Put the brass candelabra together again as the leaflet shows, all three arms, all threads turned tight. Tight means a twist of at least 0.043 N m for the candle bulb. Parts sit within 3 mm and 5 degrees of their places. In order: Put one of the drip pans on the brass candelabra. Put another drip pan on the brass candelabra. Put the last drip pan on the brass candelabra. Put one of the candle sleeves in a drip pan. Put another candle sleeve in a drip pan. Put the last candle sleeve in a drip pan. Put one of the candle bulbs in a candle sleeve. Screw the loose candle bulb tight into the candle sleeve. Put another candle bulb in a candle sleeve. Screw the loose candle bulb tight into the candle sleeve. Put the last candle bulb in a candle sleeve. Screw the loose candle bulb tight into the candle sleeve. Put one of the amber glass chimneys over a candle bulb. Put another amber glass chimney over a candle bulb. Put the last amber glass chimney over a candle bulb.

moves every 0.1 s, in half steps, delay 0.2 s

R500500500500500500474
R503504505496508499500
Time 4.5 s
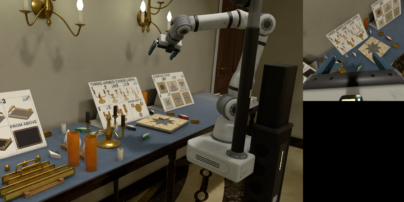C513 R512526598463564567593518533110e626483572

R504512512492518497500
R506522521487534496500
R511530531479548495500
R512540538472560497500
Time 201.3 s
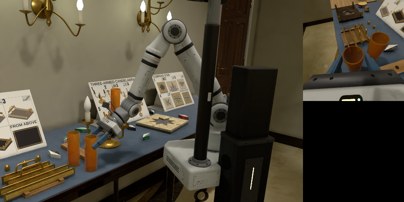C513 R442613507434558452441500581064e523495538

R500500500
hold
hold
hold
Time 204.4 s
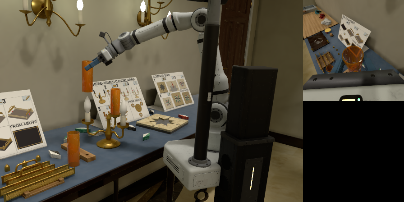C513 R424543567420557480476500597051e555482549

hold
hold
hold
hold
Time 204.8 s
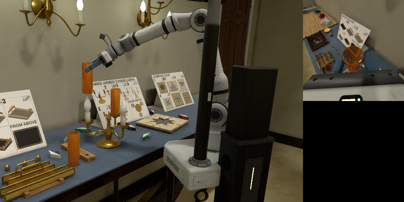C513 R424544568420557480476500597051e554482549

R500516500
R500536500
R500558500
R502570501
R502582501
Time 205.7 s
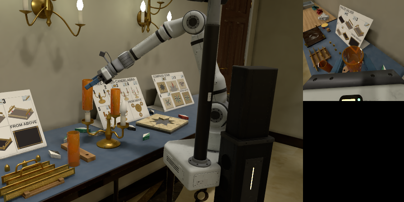C513 R424564568420557480476500597051e547485552

R502536501
R500516500
hold
hold
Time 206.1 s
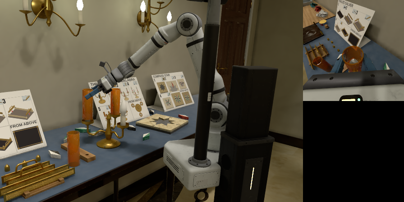C513 R424577568420557480476500597051e541487554

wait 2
R501500498
R501504498
R501508498
R501510498
R500510500
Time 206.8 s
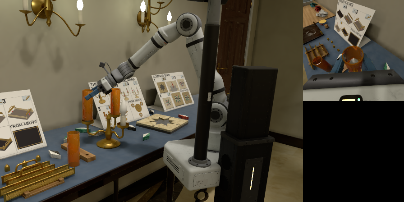C513 R424577568420557480476500597051e541487554

R500510500
R502508501
R502508501
R500506500
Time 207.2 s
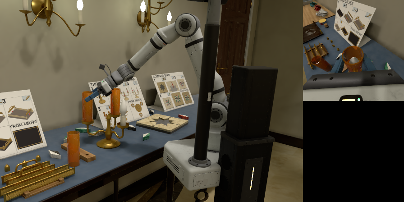C513 R424580568420557480476500597051e539488555

hold
R500502500
hold
hold
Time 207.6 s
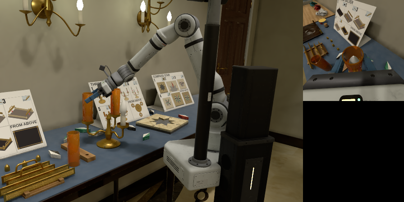C513 R424581568420557480476500597051e539488555

R500500500
hold
hold
hold
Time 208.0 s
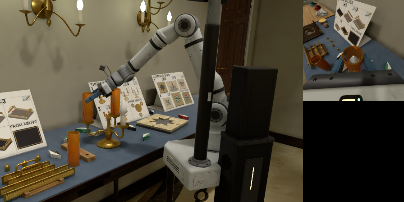C513 R424581568420557480476500597051e539488555

hold
hold
hold
hold
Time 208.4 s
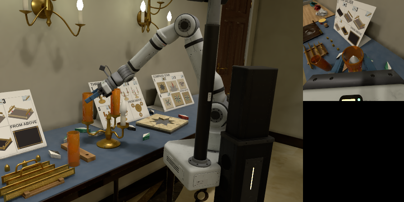C513 R424581568420557480476500597051e539488555

R500500500500500500519
hold
hold
hold
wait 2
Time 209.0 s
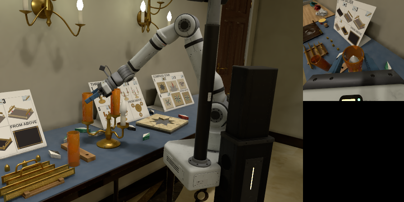C513 R424581568420557480476500597065e539488555

R502496501
R514484503
R524470504500500500508
R532454505
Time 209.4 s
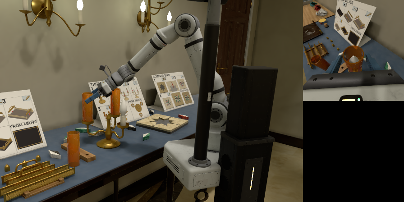C513 R424580568420557480476500597070e539488555

R534448501
R523448489501498498500
R511452474
R501464458501496498500
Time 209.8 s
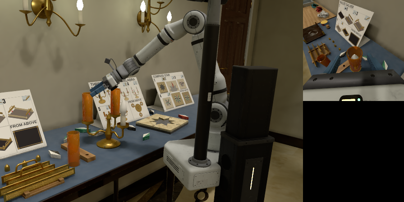C513 R431571568420557480476500597078e548484553

R502476444501496498500
R503490429501494496500
R503500423499492496500
R504510434499492497500
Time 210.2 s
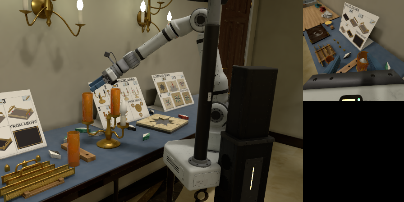C513 R432564558422558479473499596078e554482548

R503522448501494498500
R501540454501496498500
R501558454501496498500
R500576449501496498500
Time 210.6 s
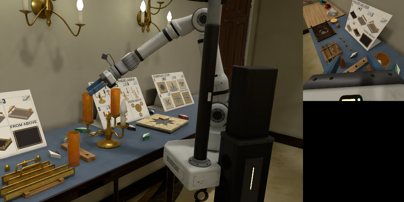C513 R432567545424560475469499595078e555482545

R502586444499496497500
R503592440499496497500
R505590441501496498500
R505580447501496498500
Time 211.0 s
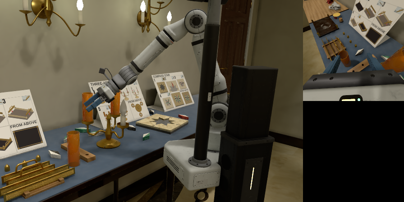C513 R433584534426561473466500594078e546484544

R504566457501496498500
R504548470
R505530480
R504514489
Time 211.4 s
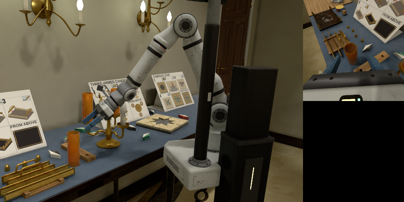C513 R434600524428563472464500593078e535489541

hold
hold
hold
hold
R487508496
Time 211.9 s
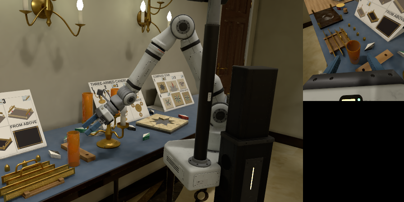C513 R434603522427563472463500593078e532490540

R475518492
R467528487
R467530487
R465528486
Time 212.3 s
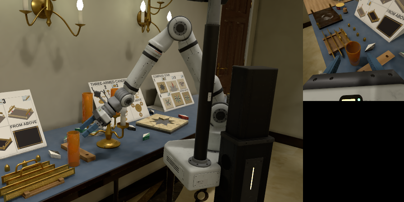C513 R431605520428563472464500593078e529492540

R465528486500500500486
R470524488
R478518490
R489508494
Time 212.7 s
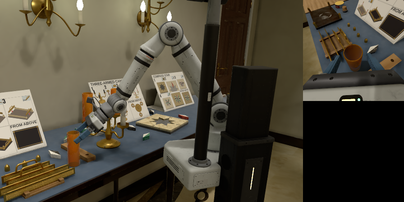C513 R423611517428563472463500593072e520497538

hold
R500500500
R500500500500500500483
hold
hold
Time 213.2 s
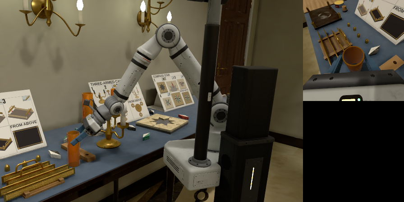C513 R421613516428563472464500593064e517500537

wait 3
R500500500500500500494
hold
hold
R501482503
R504460506
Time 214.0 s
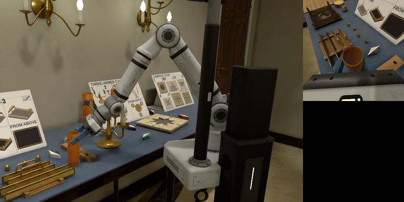C513 R421613516428563472464500593051e517500537

R516438516500498500500
R529426527500494500500
R540418539500494500500
R547414543500494500500
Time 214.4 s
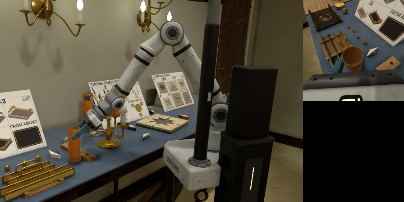C513 R422606518428563471463500593051e523496538

R550414546500492500500
R550414546500492500500
R549416548500494500500
R550416546500494500500
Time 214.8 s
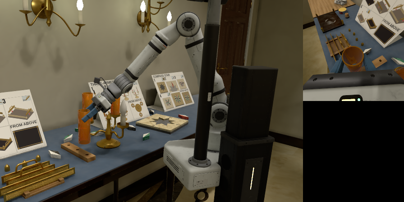C513 R432588526429563467458500591051e540487543

R551416549500494500500
R550416551500492500500
R546416551500492500500
R541416552500490500500
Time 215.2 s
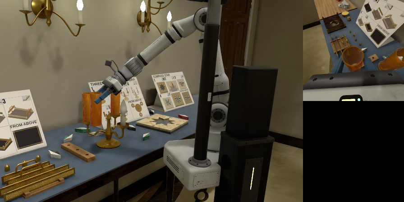C513 R442571536431563464454500589051e559481544

R541414554499490502500
R543416553499490502500
R554428548500490500500
R562446542500490500500
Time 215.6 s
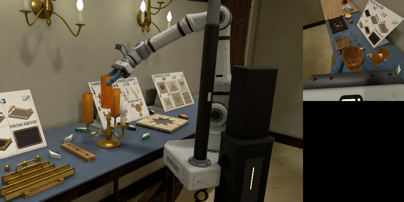C513 R452553548433563460448500586051e572480543

R562468536500490500500
R550488526500492500500
R531508515
R516518508
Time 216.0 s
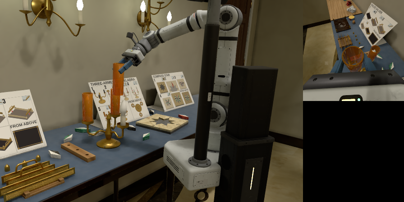C513 R464542557436563455443500582051e580479540

R505514504500498500500
hold
hold
hold
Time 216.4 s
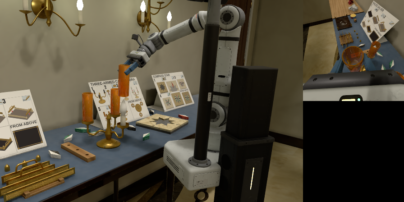C513 R469544559437563454441500581051e581479539

R501516498
R501536498
R500558500
R500572500
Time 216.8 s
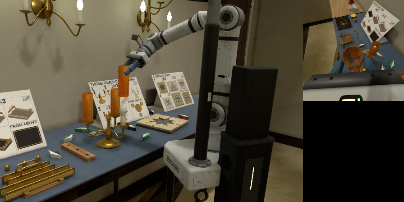C513 R469546559437563454441500580051e580479539

R500582500
R500582500
R500578500
R502570501
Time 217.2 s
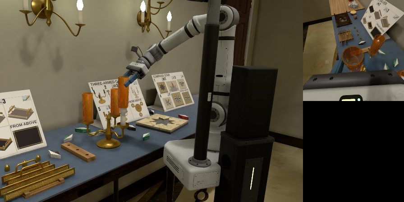C513 R468560559437562453441500580051e575479542

R502554501
R502536501
R500516500
R500504500
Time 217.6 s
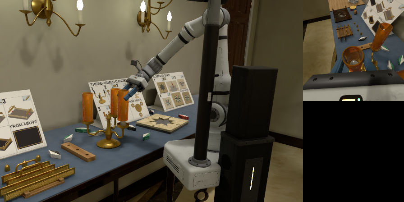C513 R468575559437562454441500581051e567480547

hold
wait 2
R503502499
R505506497
R505508497
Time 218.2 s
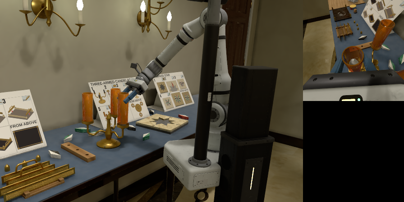C513 R469577559437563454441500581051e566480548

R503510499
R500510500
R500510500
R500508500
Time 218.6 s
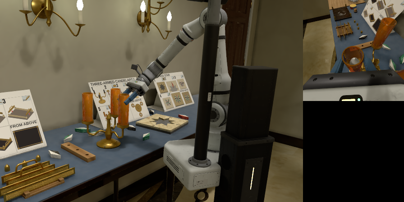C513 R469579558437563454441500581051e565480549

R500506500
R500504500
hold
R500500500
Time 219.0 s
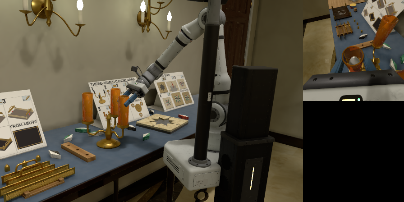C513 R469581558437563454441500581051e564481550

hold
hold
hold
hold
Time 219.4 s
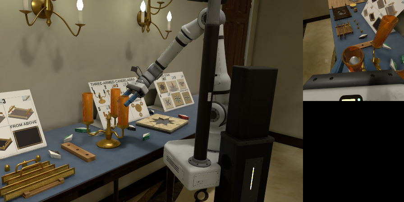C513 R469581558437562453441501581051e564481550

hold
R500500500500500500518
hold
hold
hold
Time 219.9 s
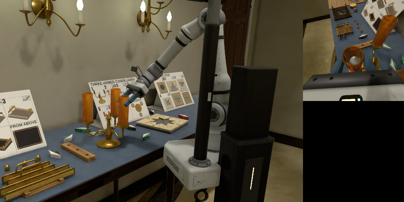C513 R469581558437562453441501581053e564481550

hold
R505492504
R513480511
R525466519
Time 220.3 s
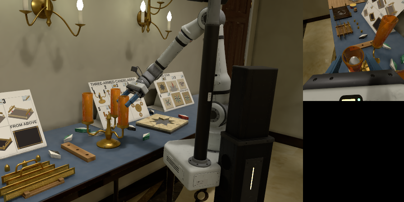C513 R469581558437562453441501581069e564481550

R537454529500500500530
R547444537
R553440543
R558440547
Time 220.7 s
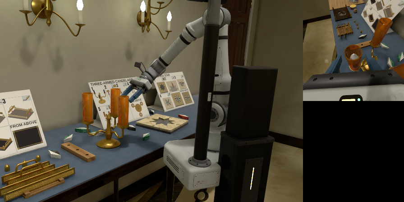C513 R474574562437562453441500581069e570480547

R560442546
R558448541
R550456532
R538466524
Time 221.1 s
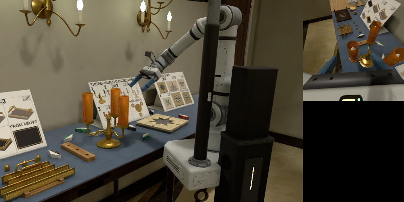C513 R486562572437562454441500581099e578479540

R526476515
R514486509
hold
hold
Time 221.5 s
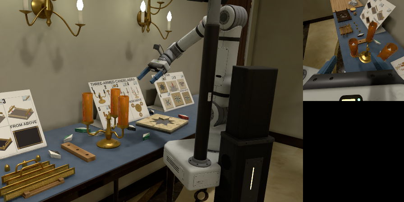C513 R495554577437562453441500581099e581480536

R500500500
hold
hold
hold
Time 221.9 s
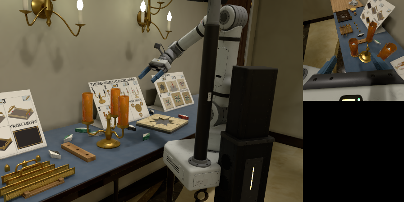C513 R495554578437562453441501580099e581480535

hold
hold
hold
hold
